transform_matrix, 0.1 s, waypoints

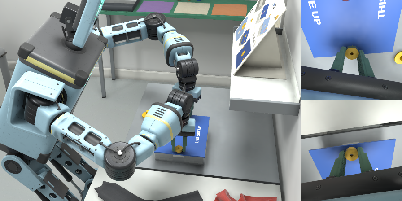R 523 -138 92, -1 1 -100, -100 -3 1, 27. L 537 95 98, 0 -1 -100, -93 37 0, 28. Base. Camera 597 -1306 1041, -13 84 -53, 99 13 -2
right matrix: 0.032 -0.999 -0.011 0.523 -0.999 -0.033 0.007 -0.138 -0.008 0.010 -1.000 0.092; gripper: 0.027
left matrix: -0.367 -0.930 0.000 0.537 -0.930 0.367 -0.008 0.095 0.008 -0.003 -1.000 0.098; gripper: 0.028
base: 0.000 0.000 0.000

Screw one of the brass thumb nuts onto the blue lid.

right matrix: 0.036 -0.999 -0.011 0.523 -0.999 -0.036 0.007 -0.139 -0.008 0.010 -1.000 0.093; gripper: 0.042
left matrix: -0.367 -0.930 0.002 0.537 -0.930 0.367 -0.009 0.095 0.008 -0.005 -1.000 0.097; gripper: 0.022
